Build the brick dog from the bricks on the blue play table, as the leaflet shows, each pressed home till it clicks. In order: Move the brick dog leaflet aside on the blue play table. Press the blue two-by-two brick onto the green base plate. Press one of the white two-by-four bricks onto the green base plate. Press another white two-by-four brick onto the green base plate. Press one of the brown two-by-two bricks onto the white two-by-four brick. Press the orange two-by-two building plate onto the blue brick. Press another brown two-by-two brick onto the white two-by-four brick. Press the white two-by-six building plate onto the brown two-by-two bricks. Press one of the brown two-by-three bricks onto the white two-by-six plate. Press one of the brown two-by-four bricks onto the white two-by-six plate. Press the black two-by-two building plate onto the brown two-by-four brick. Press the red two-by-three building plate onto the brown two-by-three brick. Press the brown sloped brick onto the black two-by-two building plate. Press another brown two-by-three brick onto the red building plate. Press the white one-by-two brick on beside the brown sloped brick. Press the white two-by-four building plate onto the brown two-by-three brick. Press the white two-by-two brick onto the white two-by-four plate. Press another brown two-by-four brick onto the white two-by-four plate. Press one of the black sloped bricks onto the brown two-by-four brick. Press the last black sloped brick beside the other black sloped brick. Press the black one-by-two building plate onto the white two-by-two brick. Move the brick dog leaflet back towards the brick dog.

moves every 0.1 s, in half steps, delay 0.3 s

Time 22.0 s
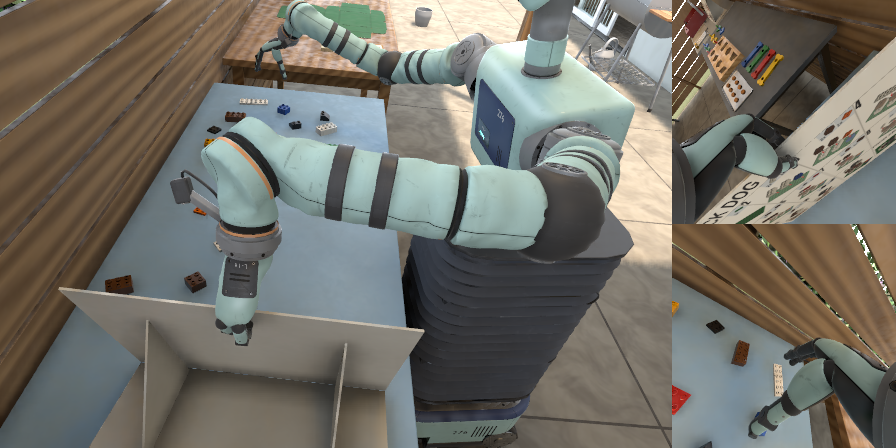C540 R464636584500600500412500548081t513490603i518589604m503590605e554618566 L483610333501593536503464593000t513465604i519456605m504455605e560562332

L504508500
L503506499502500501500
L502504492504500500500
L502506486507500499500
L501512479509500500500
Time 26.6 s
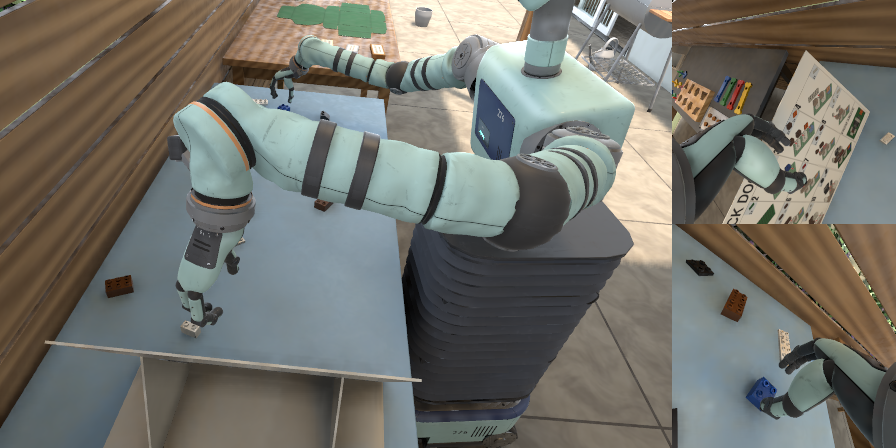C540 R472666602500600500412500548040t513516604i518566606m504569605e562626567 L476605341519592535543460581040t513487604i518434605m503434605e553564337

L491528542495534506500
L491528542495534506500
L492530540495536506500
L492530540497536507500
L492528540497536507500
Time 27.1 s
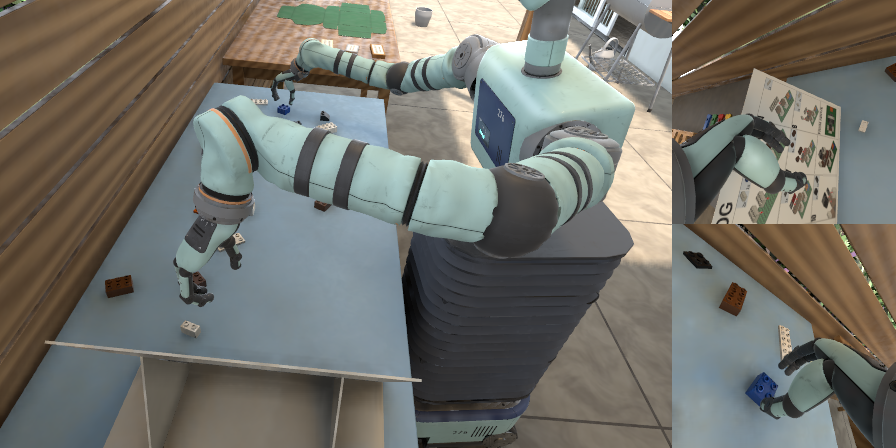C540 R472667603500600500412500548045t513511604i518568606m504568605e562626567 L473613352524595521569468564040t513487604i518434605m503434605e552567337

L492528540497536507500
L492530540498536508500
L492530540498536508500
L492528540498536508500
L492530540498536508500
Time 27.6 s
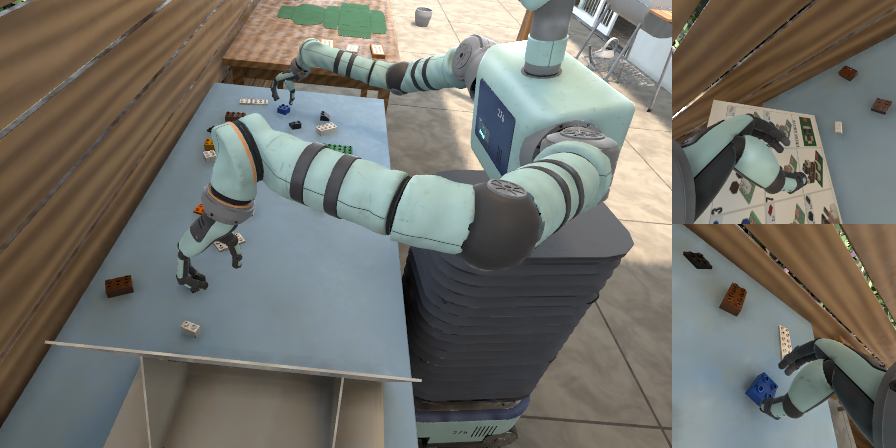C540 R472667603500600500412500548045t513511604i518568606m504568605e562626567 L470622363523597509589475537040t513487604i518434605m503434605e550573337

L492528540500536509500
L494528541500536509500
L493530539500534509500
L493530539502534510500
L493528539503536508500
